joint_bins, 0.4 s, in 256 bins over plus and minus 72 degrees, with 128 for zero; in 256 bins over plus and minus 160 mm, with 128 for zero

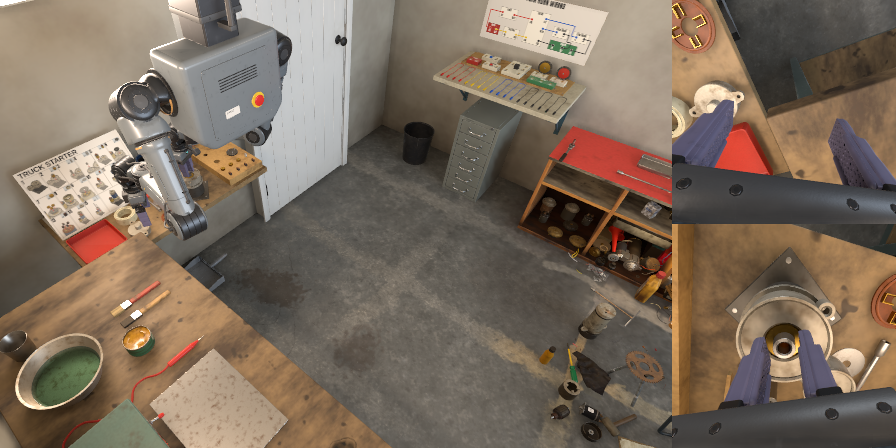R joints 9 -5 -28 75 2 -87 1, 436 -32 121, -1 0 -100, -43 90 0, 30. L joints -31 6 -5 126 25 -95 42, 250 265 198, 0 0 -100, -87 50 0, 94. Torso joints 649. Base. Camera -979 651 1266, 44 -54 -72, -76 -64 1

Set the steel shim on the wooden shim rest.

123 131 128 143 124 120 123 206 128 128 128 128 128 128 128 255 128 128 128 128
